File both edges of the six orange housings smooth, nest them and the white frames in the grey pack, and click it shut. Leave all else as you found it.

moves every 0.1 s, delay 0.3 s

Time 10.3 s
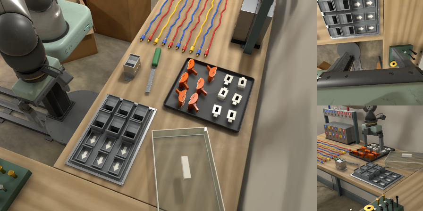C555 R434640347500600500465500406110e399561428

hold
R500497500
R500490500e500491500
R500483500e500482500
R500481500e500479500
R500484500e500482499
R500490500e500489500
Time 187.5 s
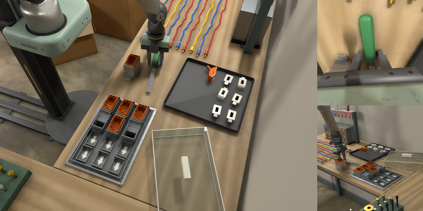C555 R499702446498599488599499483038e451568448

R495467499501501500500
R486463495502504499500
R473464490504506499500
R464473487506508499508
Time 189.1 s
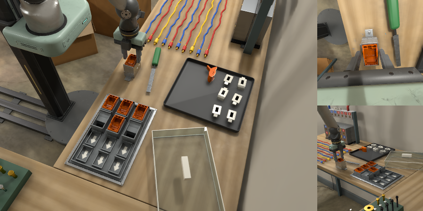C555 R476688438501600500594500465046e426553442

hold
hold
hold
R500495500
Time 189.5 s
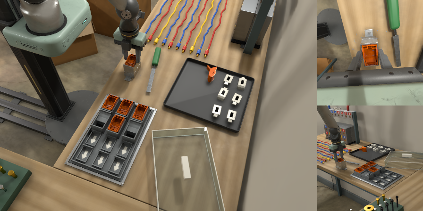C555 R476688438501600500594499465035e426553442

R501486500500500500495
R500474499
R499464498
R495465487500500501500
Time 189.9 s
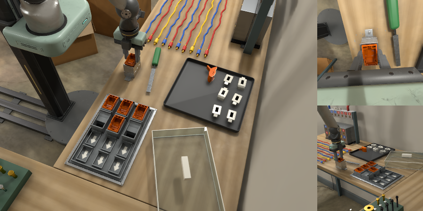C555 R476686438501600500594499465035e425553442

R489476471501500502500
R484487455502500503500
R479494445501500503500
R478500441501500504500
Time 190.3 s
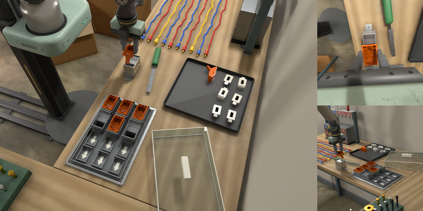C555 R475672433500600500594500466035e416547447

R477505440501500504500
R478510441501500503500
R478514442500500503500
R479517444500500503500
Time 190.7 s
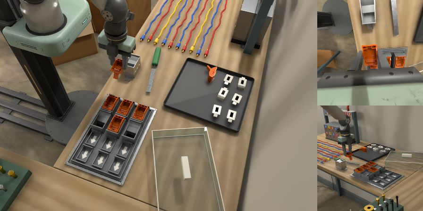C555 R466670409495600503594506466035e411549439

R482519451501500503500
R486517462500500503500
R490512474
R495506486
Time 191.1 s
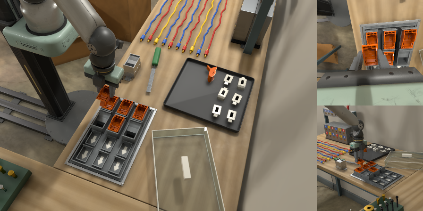C555 R457677384490599504593511466035e410556425

R498502494500500500500
hold
hold
R500509501e500505495
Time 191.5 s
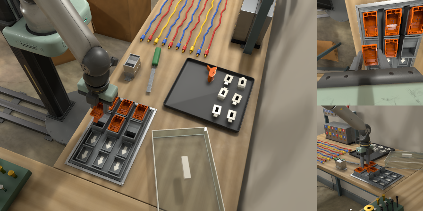C555 R453681373488599504593513466035e410563416

R501519501499500500500e503509491
R501522500
R500519500
R500513500
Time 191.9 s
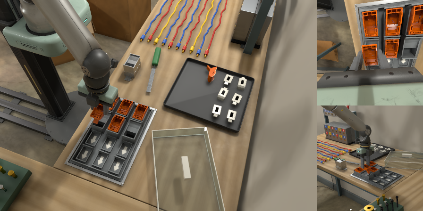C555 R453684373488599504593513466035e410564416

R501507499
R502503499
R502501499499500498500
R501501499497500494500
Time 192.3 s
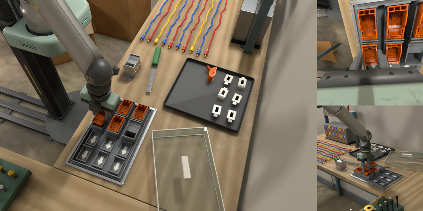C555 R453691373488599504593513466035e413567412

R500502500497500492500
R499503500497500493500
R498504500498500495500
hold
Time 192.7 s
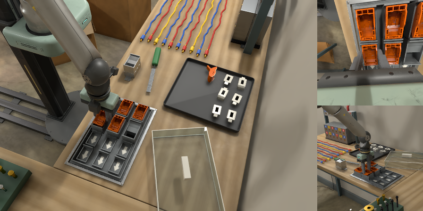C555 R454692373494600501594506466035e412567412

hold
R501501500500500500500
hold
R500500500
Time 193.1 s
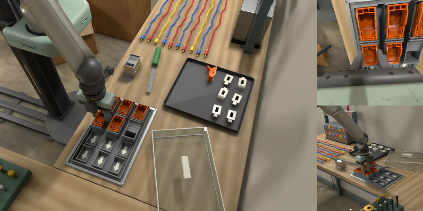C555 R453693373500600499594500465035e408566412

hold
hold
hold
hold
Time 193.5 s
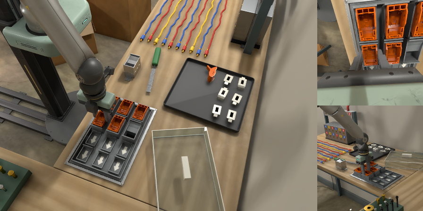C555 R453693373500600499594500465035e409566412

R500501500500500500510
R500501500500500500508
R500500500
hold
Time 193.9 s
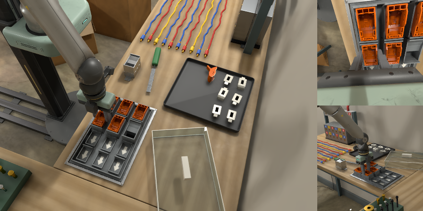C555 R453693373500600499594500465038e408566412

R500495500
R500487500
R507481504500497500500
R518481510500493500500
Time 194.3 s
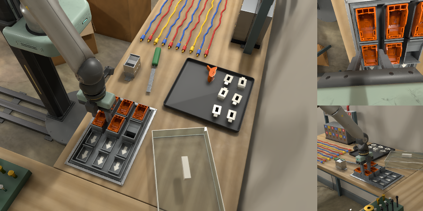C555 R453693373500600499594500465043e408566412

R532487516500487500526
R546496522500482500500
R553502526500480500500
R555503528500479500500
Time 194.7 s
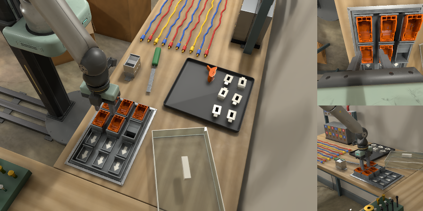C555 R459685376500600499596500473046e408563416

R555503528501478500500
R555503528500478500500
R555503528500478500500
R555503528500479500500
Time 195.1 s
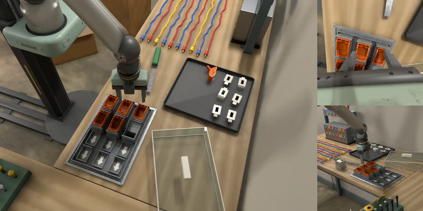C555 R482686388500600499600500504069e419566416

R555503527500479500500
R555503528500478500500
R555503528500478500500
R555503528500479500500
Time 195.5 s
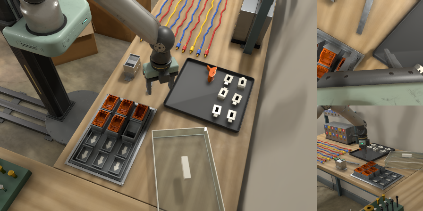C555 R506687401500600499593501537069e433574417

R555503528500479499500
R555503528501478499500
R552503526500479500500
R547504524500482500500
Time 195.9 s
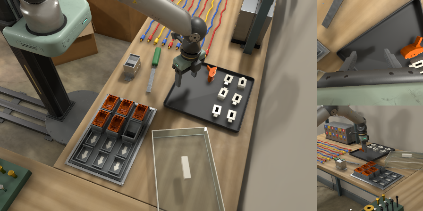C555 R534688415500600499573501569069e453590422

R537502519500486499500
R525501512500491499500
R514500506500495499500
R506500503
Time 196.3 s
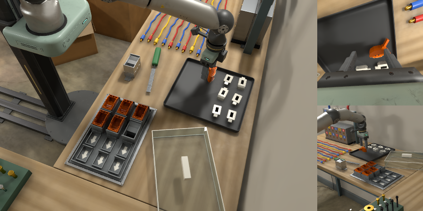C555 R553690425499600500553500585069e465604430

R501500500
hold
hold
R500506500500499500500
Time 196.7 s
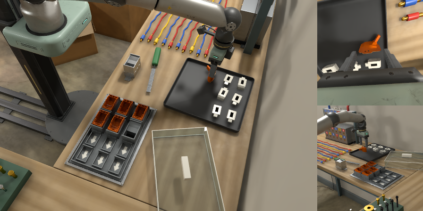C555 R558690428500600500547500588069e470611435

R500512500
R500514500
R499512499
R499508500
R500503500
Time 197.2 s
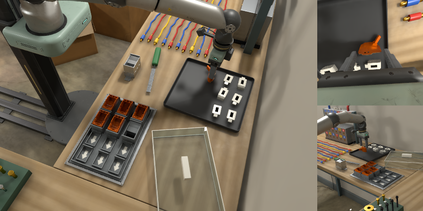C555 R558693428500600500546500589069e470612435

hold
hold
R500500500500500500488
hold
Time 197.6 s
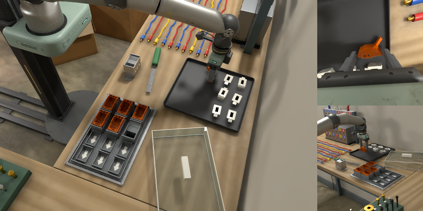C555 R558696428500600500546500589069e471613435

hold
hold
R500495500
R500487500500500500496
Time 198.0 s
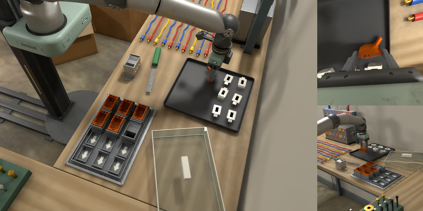C555 R558696428500600500546500589061e471614435

R498480500500504500500
R495477501500512500500
R490482502500521500500
R485493504500531500500
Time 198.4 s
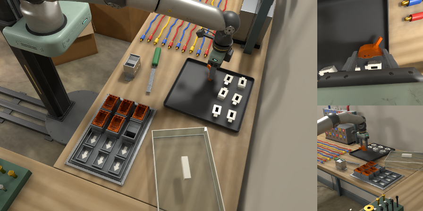C555 R558692428500600500547500588061e470612435

R483501505500538500500
R482502505500540501500
R481502505500540501500
R481502505500540500500e490480501
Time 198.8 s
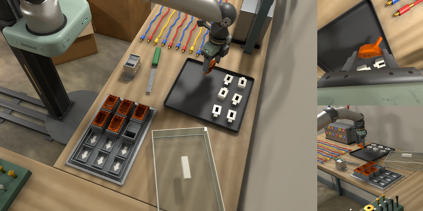C555 R552687429500600500577500564061e467602434

R483502505500537500500
R486502503500531500500
R490502503500524500500
R493501502500516500500
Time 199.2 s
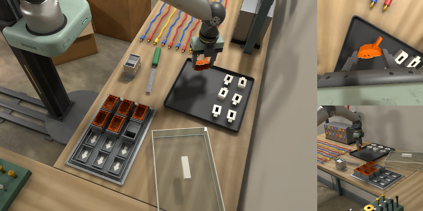C555 R543688431500600500600500502061e461591435

R496501501500509501500
hold
hold
hold
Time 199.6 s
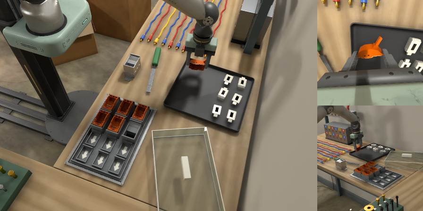C555 R540688432500600500597500476061e460587436

R499507500
R499514500500500499500
R500517500
R500515500
R500509500
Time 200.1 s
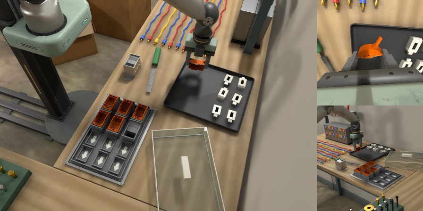C555 R540690432499600500597501475061e461588436

R500502500
hold
hold
R500500500500500500511
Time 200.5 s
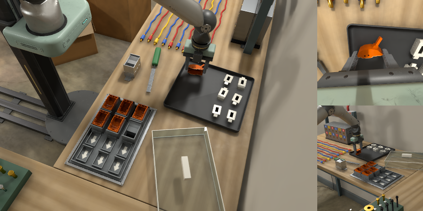C555 R540696432500600500597500475061e462591436

hold
hold
hold
R500499500
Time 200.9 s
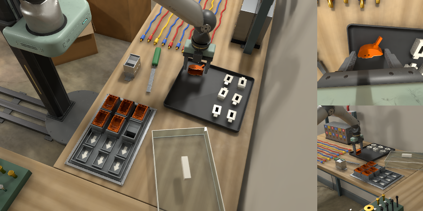C555 R540696432500600500597500475072e462591436

R500492500
R500485500502500500500
R500483500507500498500
R500485500514500496497
R499492500522500494500
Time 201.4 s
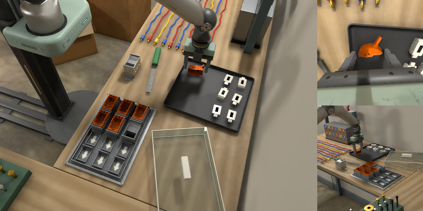C555 R540693432500600500597500475072e461590436

R500499499528500493500
R500501498527500493500
R500500499523500493500
R500500500517500495500
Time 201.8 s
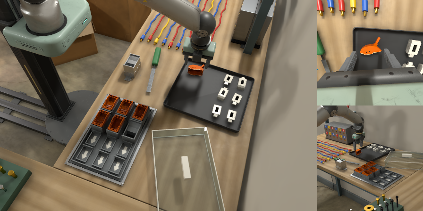C555 R539688432506597525597500475069e456590426

R500501499511500497500
R501500500505500498500
R500500500
hold
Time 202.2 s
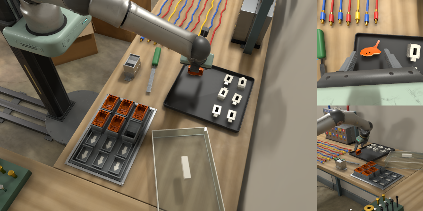C555 R540688432514583555597500475069e449603410

hold
R500510500
R500520501500500501500
R500523501
R500520500
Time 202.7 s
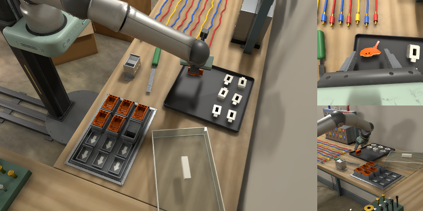C555 R540688432515582555597499475069e449604410

R500513499
hold
hold
hold
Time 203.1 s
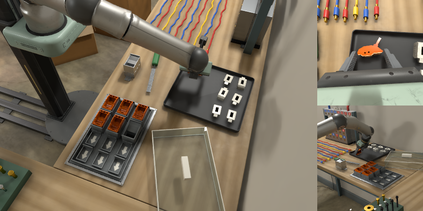C555 R540697432514582556597500475069e451609409

R500500500500500500488
hold
hold
hold
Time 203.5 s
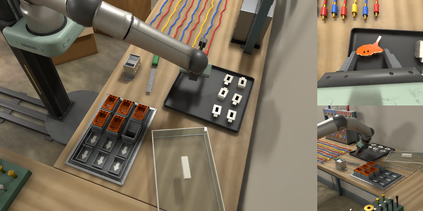C555 R540698432514582555597500475069e451610409

R500494500
R500485500
R495478500500502504500
R488475500500507511500
R479478501499513520500
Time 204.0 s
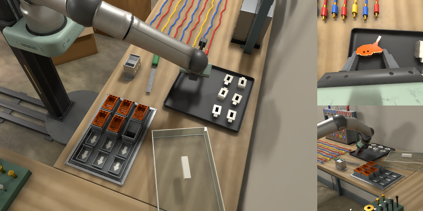C555 R540698432514582555597500475061e451609409

R470485502498518529500
R465490502496521534500
R462492502493523535500
R461491502490524535500
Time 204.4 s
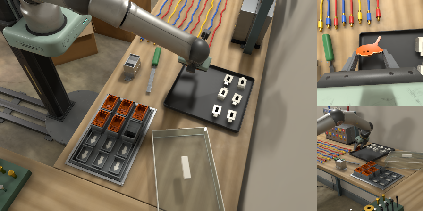C555 R534688432506584554592516464061e450600412

R461490502488524535500
R461490502485524534500
R461490502482523533500
R461489501480522533500
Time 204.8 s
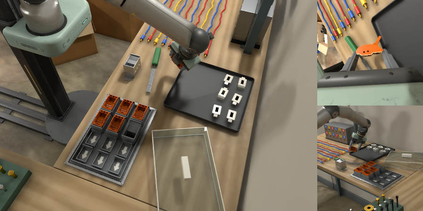C555 R516683433476586546549551430061e452588424

R462490501478521531500
R465490501478519528500e505491518
R470491501479516523500
R477494500483512518500
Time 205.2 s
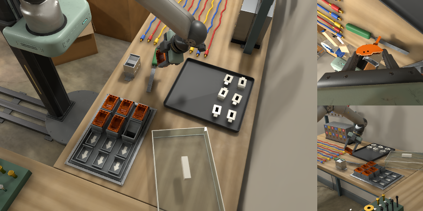C555 R499678433450579535496538408061e455582434

R485495501489507512500
R492497500494504507500
R496499500
hold
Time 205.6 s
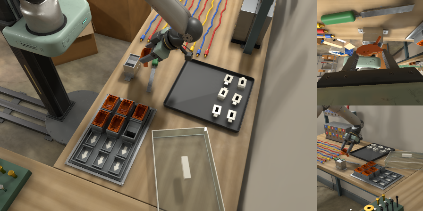C555 R488675433434570527469508405061e456580439

hold
hold
R494500502
R487501505
